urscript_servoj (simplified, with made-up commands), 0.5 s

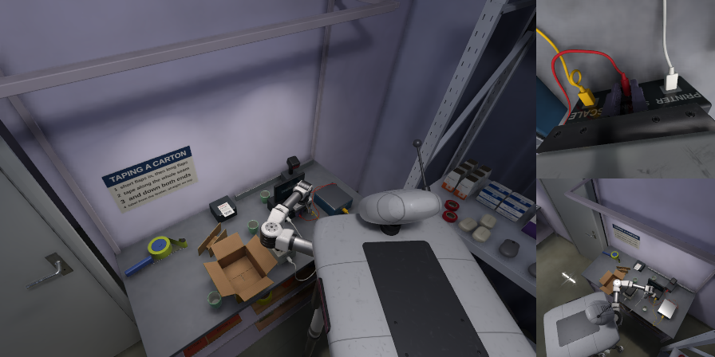R joints -73 92 96 109 95 82 111, 703 166 39, 7 6 -100, -54 84 1, 18. Torso joints 635. Base. Camera -315 357 1253, 74 -1 -68, -3 -100 -1
servoj([-1.2814, 1.6029, 1.6799, 1.9110, 1.6666, 1.4303, 1.9295])
rq_move(212)
set_torso([0.635])
set_base([0.000, 0.000, 0.0000])

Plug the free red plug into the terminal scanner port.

servoj([-1.3325, 1.6230, 1.7123, 2.0664, 1.8637, 1.3590, 1.7891])
set_base([0.000, 0.000, 0.0001])
